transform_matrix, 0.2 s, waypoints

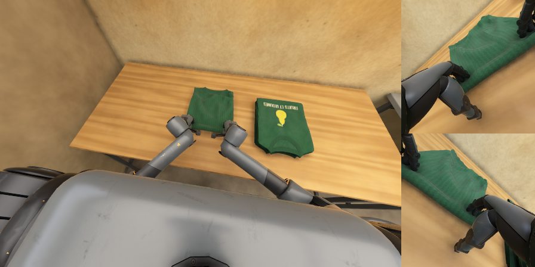R 483 -75 24, 1 1 -100, 100 0 1, 83, tips 17 -3 123, 28 96 125, 6 97 124, -17 97 121. L 483 134 25, 0 0 -100, -100 0 0, 84, tips 16 3 123, 28 -97 125, 6 -97 124, -17 -97 121. Base. Head 9 62. Camera 113 10 691, 46 7 -88, 16 -99 0
right matrix: -0.001 1.000 0.006 0.483 1.000 0.001 0.005 -0.075 0.005 0.006 -1.000 0.024; gripper: 0.083; thumb: 0.017 -0.003 0.123; index: 0.028 0.096 0.125; middle: 0.006 0.097 0.124; ring: -0.017 0.097 0.121
left matrix: 0.001 -1.000 -0.004 0.483 -1.000 -0.001 0.000 0.134 0.000 0.004 -1.000 0.025; gripper: 0.084; thumb: 0.016 0.003 0.123; index: 0.028 -0.097 0.125; middle: 0.006 -0.097 0.124; ring: -0.017 -0.097 0.121
base: 0.000 0.000 0.000
head: 0.156 1.083

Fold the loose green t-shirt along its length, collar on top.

right matrix: -0.009 1.000 -0.002 0.483 1.000 0.009 0.005 -0.075 0.005 -0.002 -1.000 0.023; gripper: 0.082; index: 0.028 0.096 0.124; middle: 0.006 0.096 0.125
left matrix: 0.010 -1.000 -0.013 0.483 -1.000 -0.010 0.000 0.134 0.000 0.013 -1.000 0.025; gripper: 0.082; thumb: 0.017 0.003 0.123; index: 0.028 -0.096 0.125; middle: 0.006 -0.095 0.125
base: -0.047 0.000 0.000
head: 0.156 1.077
